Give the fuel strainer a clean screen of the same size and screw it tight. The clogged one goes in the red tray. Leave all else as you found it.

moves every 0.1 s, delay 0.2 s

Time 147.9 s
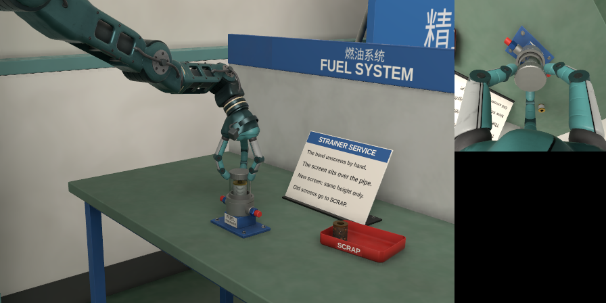C515 R512608611500600500424500565053t500466653i530518652m470518652e460535571

R502500499505458511500t500494499i506503500m495503500
R502500500503457512500t500494499i504502500
R502500501501457513500t500497500
R503500502499457512500
R502500502499457507500
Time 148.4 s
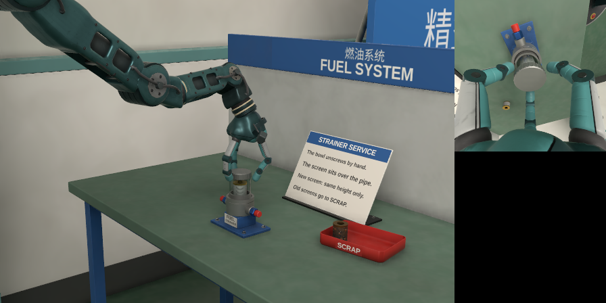C515 R512608611483599500402483508065t500459652i536521653m465520652e461544563

R500500501500458503500
R499500500500473500500
R500499499500490499500
hold
hold
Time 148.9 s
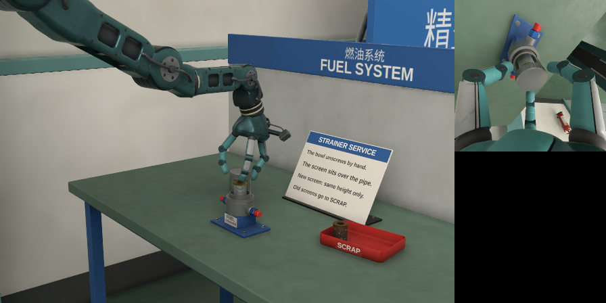C515 R513608612477596483423472443066t500458652i536521653m464521652e466537565

Rt500502500i498499500m502499500
Rt500504500i496497500m504498500
Rt500504500
Rt500504500i496497500m504498500
Rt500504500i496497500m504498500
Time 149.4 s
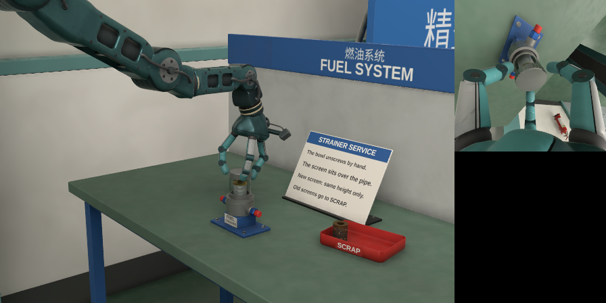C515 R513608611478596483424472441063t500460652i534520653m466520652e466537564

Rt500504500i496497500m504498500
Rt500501500i499500500m504498500
Rt500506498i491495497m508495497
Rt500513496i482490493m517490493
Rt500520493i474485488m525486488
R500500500500501500500m524486489
R500500500500509500500
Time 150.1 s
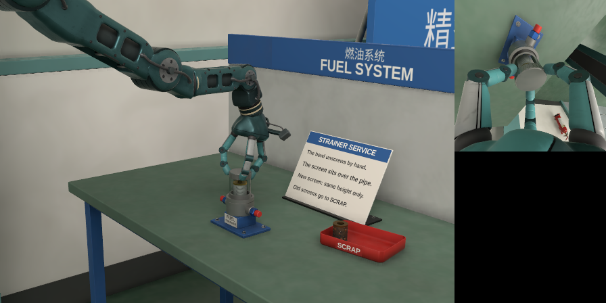C515 R512608611478596483424472441052t500466652i530517652m471517652e466537564

R500500500500519501500
R500500499500534501500
R500500498500548501500
R500500498499554500500
R499500498499555500500
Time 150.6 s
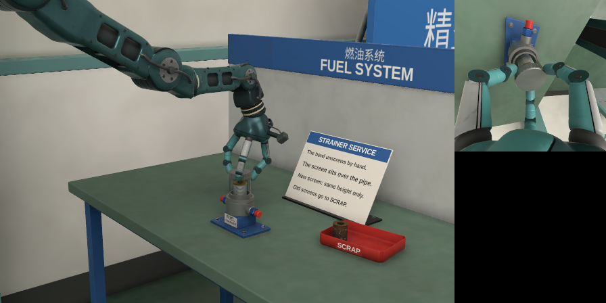C515 R513608611473596493408472474051t500466652i530517652m472516652e466537564

R499500498500555500500
R498500499500556501500
R498500499500556501500
R497500500500555501500
R497500500500555501500
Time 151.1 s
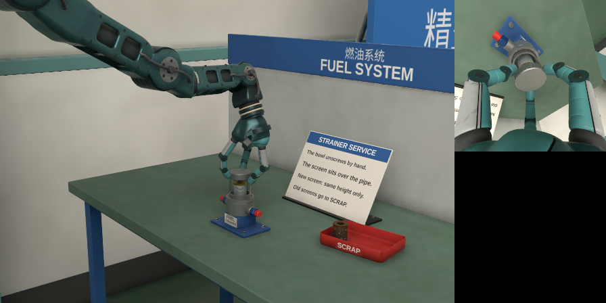C515 R513608611480596520431472567051t500466652i529517652m472516652e466537564

R497500501500555501500
R497500501500555501500
R497500502501555501500
R497500502501556500500
R498500503501555500500
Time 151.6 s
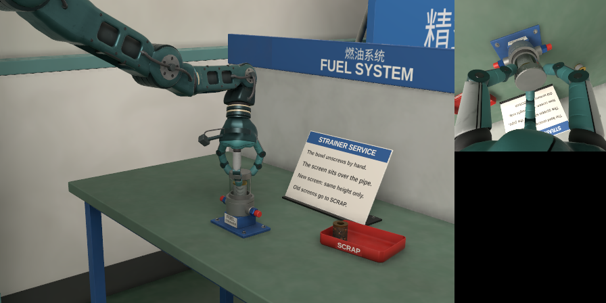C515 R512609610507596527523472593051t500466652i529517652m472516652e467536565

R498500503501555501500
R499500504501555500500
R500500504501555500500
R500500504501555500500
R501500504500555500500
